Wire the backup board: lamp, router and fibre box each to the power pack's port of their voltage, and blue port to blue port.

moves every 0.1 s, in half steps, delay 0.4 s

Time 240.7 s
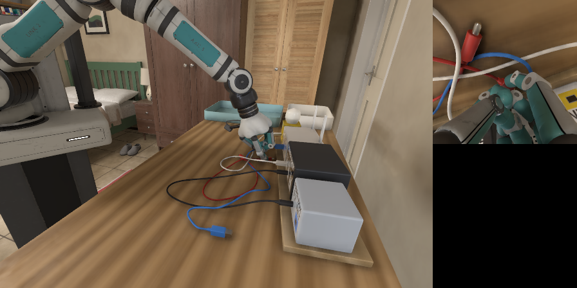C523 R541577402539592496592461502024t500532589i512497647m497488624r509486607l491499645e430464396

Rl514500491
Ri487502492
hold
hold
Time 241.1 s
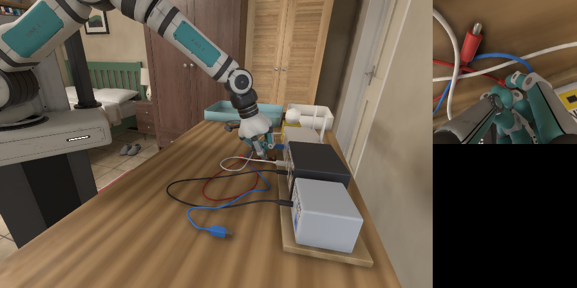C523 R541577402539592496592461502024t500532589i512498647m497488624r509486607l493500644e430464396

R496496500
R496492500
R498490500
R498490500
hold
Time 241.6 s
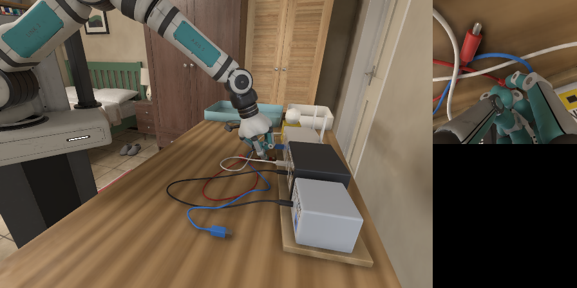C523 R541577402539592496592461502024t500532589i512498646m497488624r509487607l493500644e430464396

hold
hold
R492476501
R484454504
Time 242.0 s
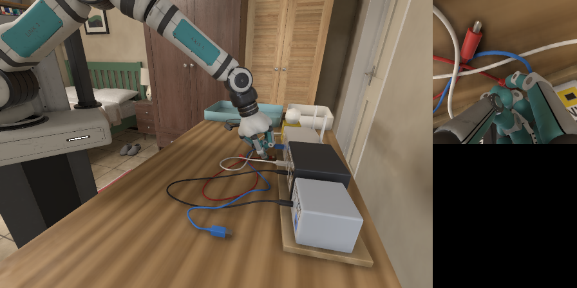C523 R540576402539592496592461502025t500532589i512498646m497488624r509486607l493500644e430463396

R476428504500502500500
R470414503500506502500
R472400499502512502500
R475406495504516502500
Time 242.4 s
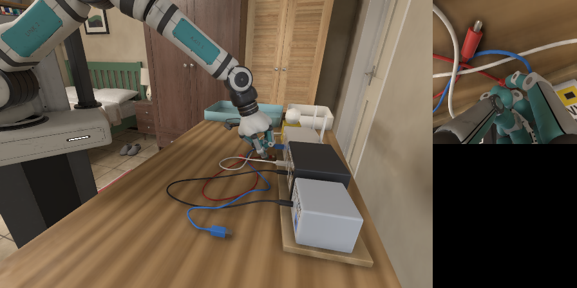C523 R540574402539592496592461502024t500532588i512498646m497488624r509487607l493500644e429462396

R497456486504518502500
R518514480504520502500
R528552481502518502500
R527558487502512500500
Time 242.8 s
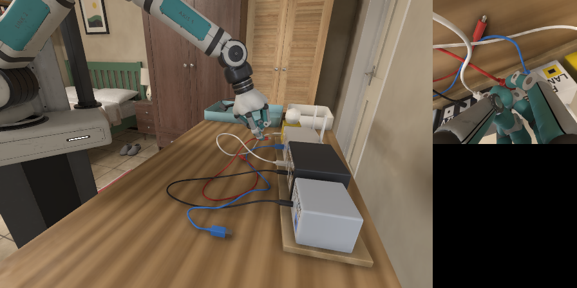C523 R535557403539592495592461497025t500532589i512498646m497488624r509486607l493500644e420453396

R521552492502506500500
R516544494500504500500
R512532497
R506524499500502500500
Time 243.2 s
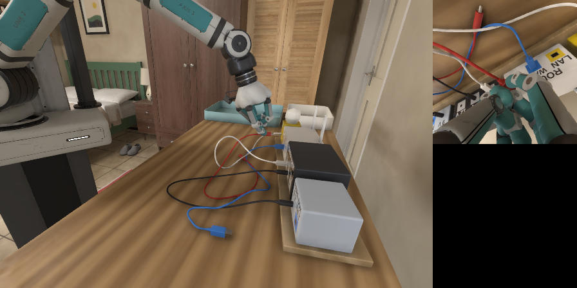C523 R537556399537593493591463484024t500532588i512498646m497488624r509487607l493500644e422454395

R502510500
hold
R498496498500500498500
hold
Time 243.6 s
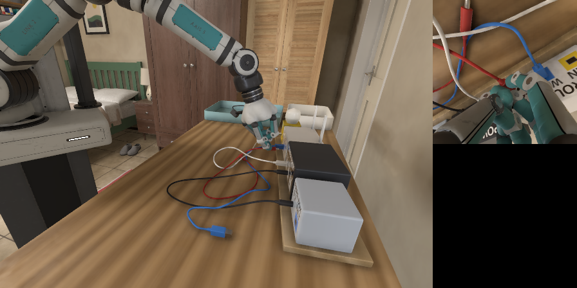C523 R542567398536593492591463480025t500532589i512498646m497488624r509486607l493500644e428461395

hold
R506500499500502496500
R512500499499502494500
R512500499
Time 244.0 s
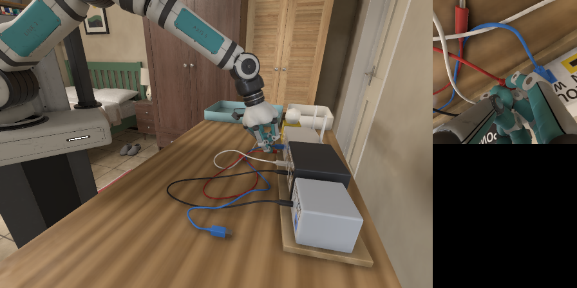C523 R542568398536593492591463479024t500532588i512498646m497488624r509487607l493500644e429462395

R508498499
R506498497
R506496497
hold
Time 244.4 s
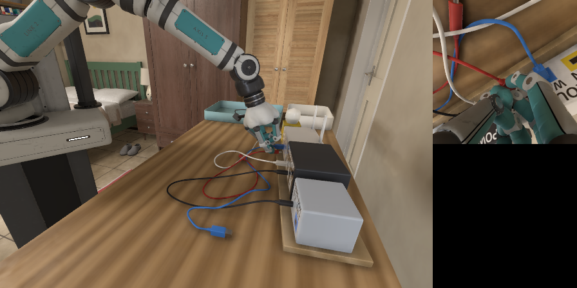C523 R543568398538592491590461479024t500532589i512498646m497488624r509486607l493500644e430463395

R500498500
hold
hold
hold
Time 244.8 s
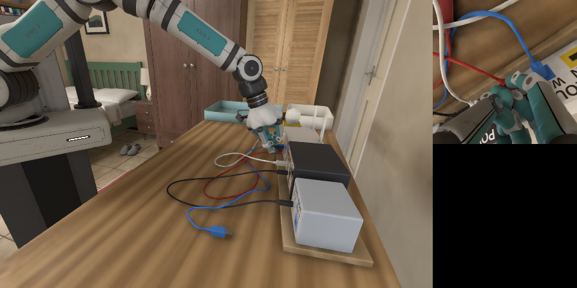C523 R546569397539592491589460479024t500532588i512498646m497488624r509487607l493500644e431464395

R498500500
R500502500
R500498502
R500490502
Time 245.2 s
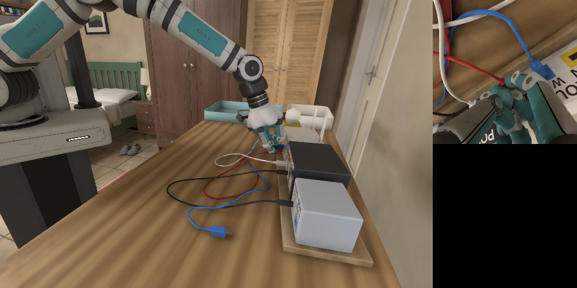C523 R546569397539592491589460479024t500532589i512498646m497488624r509486607l493500644e431464395

R500492496
R499500492
R502502500
R503498508
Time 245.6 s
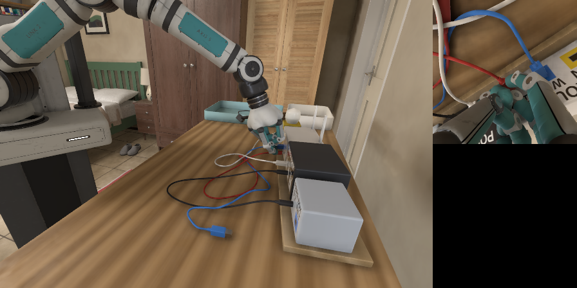C523 R546569397538592491589460479024t500532589i512498646m497488624r509486607l493499644e431465395

R500494502
R499494492
R499500494
R502504504
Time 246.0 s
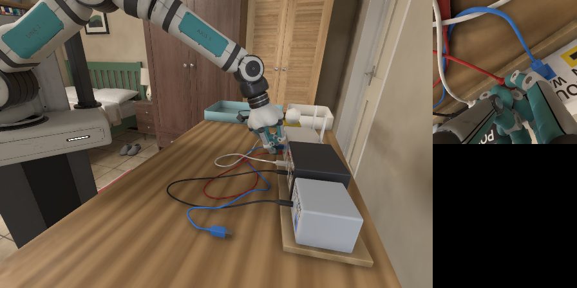C523 R547569397538592491589461479024t500532588i512497646m497488624r509487607l493499644e431465395

R502498504
R502490500
R502492496
R502498498
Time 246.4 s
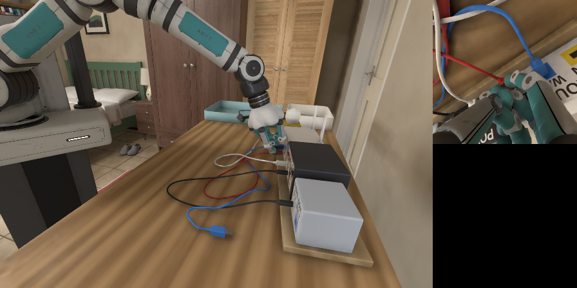C523 R547569397538592491589461479025t500532589i512497646m497488624r509486607l493499644e432465395

R500502498
hold
hold
hold
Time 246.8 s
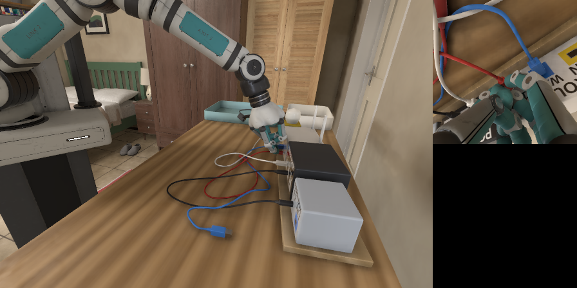C523 R547568397538592491589461479024t500532588i511497646m497488624r509487607l493498644e432465395

R500500500
R500502500
R502496502
R502490502
R500494496
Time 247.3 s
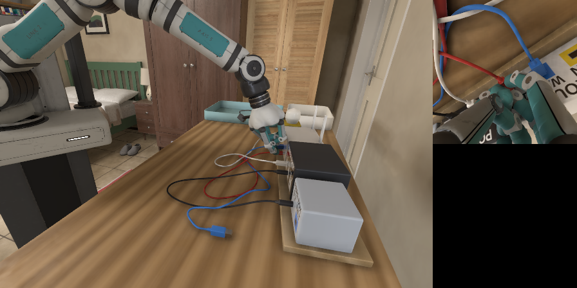C523 R547569397538592491589461479025t500532589i511496646m497488624r509486607l493498644e432465395

R499500492
R500500498
R503498508
R500494502
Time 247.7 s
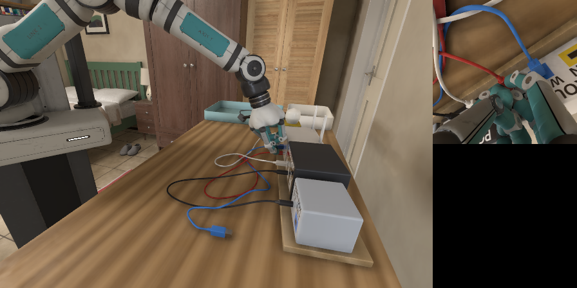C523 R548569397538592491589461479024t500532588i511497646m497488624r509487607l493497644e432465395

R499494492
R499498494
R502504504
R502498504
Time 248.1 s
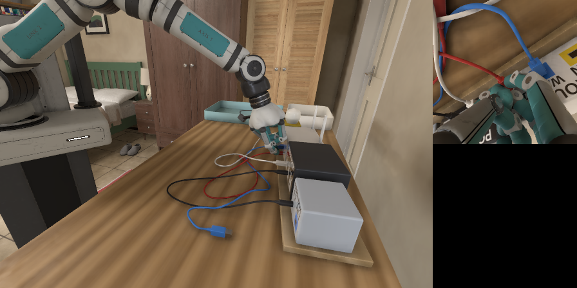C523 R548569397538592491589461479025t500532589i511497646m497488624r509486607l493497644e432466395

R500490500
R499494494
R499504494
R500502498
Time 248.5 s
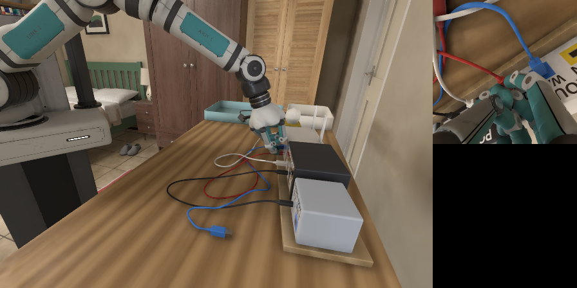C523 R548569397538592491589461479024t500532588i511497645m497488624r509487607l493498644e432466395

R502496502
hold
hold
hold
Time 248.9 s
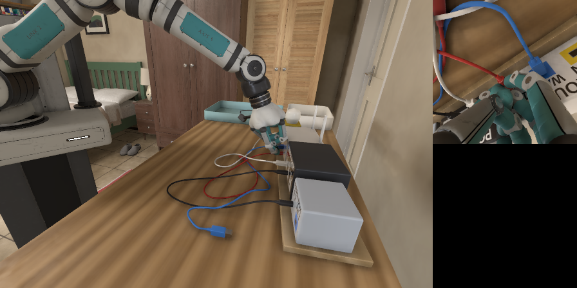C523 R548569396538592491589461479024t500532589i511497645m497488624r509486607l493498644e432466395

Ri505498499l496499499
Ri508497500l492497500
Ri508498500l492497500
Ri509498501l491497501
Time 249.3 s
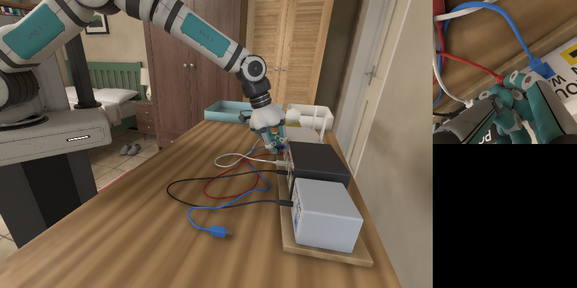C523 R548569397538592491589461479024t500532588i511496645m497488624r509487607l493498644e432466395

R496496500i503500501l494498502
Ri500500501l497499502
Ri498501501l500500502
hold
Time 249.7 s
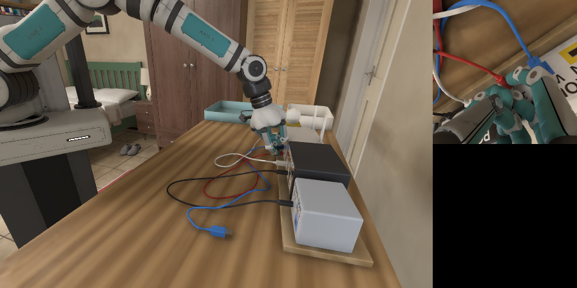C523 R549569397539592491589460479024t500532589i517494645m497488624r509486607l486495644e432466395

hold
Ri499500500
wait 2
R484498504499500494500
R473500507497500490500
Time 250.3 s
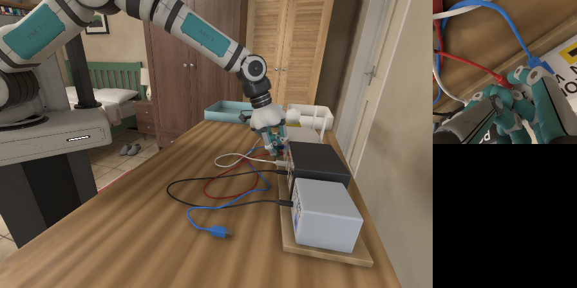C523 R548569397539592491589460479024t500532588i518494646m497488624r509487607l483494646e432466395

R471504507497500486500
R481508506496500482500
R488510505496498484500
R494508505497498490500
hold
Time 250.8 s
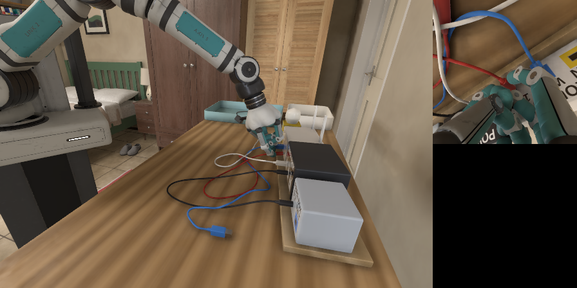C523 R545569397543590490587456479025t500532589i518494646m497488624r509486607l483494646e430463395

R500498500500500498500
hold
hold
Ri492503499l508503499
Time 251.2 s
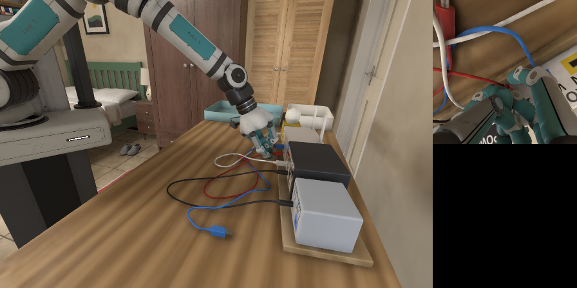C523 R544571398551585488583448481024t500532588i518494646m497488624r509487607l483494646e427460396

Ri487504495l513505494
Ri486504494l514505493
Ri486504492l515505491
Ri486504491l515504491
Ri486504491
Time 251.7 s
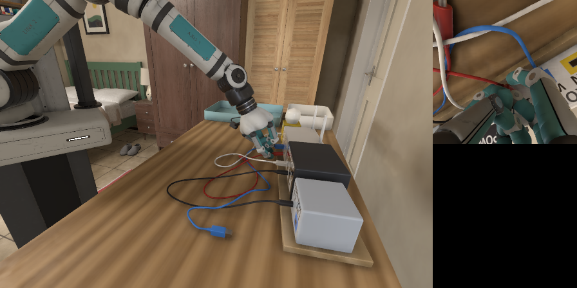C523 R544571398552585488583447481025t500532589i514496646m497488624r509486607l486495646e427460396

Ri486503491
hold
hold
R500492500
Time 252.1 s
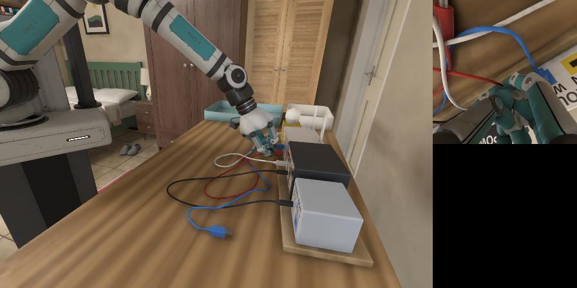C523 R544571398551585488583447481024t500532588i509498644m497488624r509487607l492499643e427460396

R502490500
R506494497
R508498497
R508494499
